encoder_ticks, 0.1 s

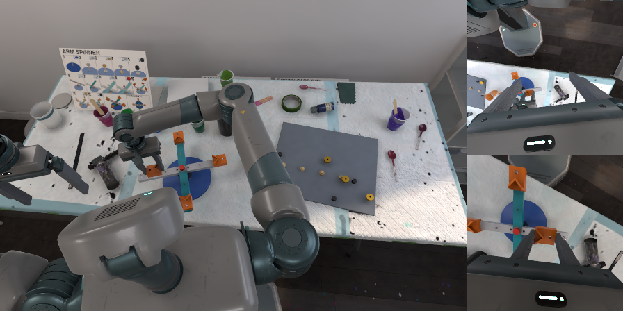R joints 87 0 -94 93 87 -86 93, 512 129 167, -1 -1 -100, -1 100 -1, 53. L joints 140 60 -91 137 -41 100 -99, 303 277 484, 0 0 -100, 0 100 0, 128. Torso joints 722. Base. Camera -55 -139 1098, 51 -3 -86, -18 -98 -7
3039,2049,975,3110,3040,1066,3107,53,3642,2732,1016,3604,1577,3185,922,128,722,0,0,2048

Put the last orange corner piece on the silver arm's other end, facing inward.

3021,1975,971,2990,3024,1078,3062,43,3642,2730,1016,3604,1578,3184,923,128,722,0,0,2048
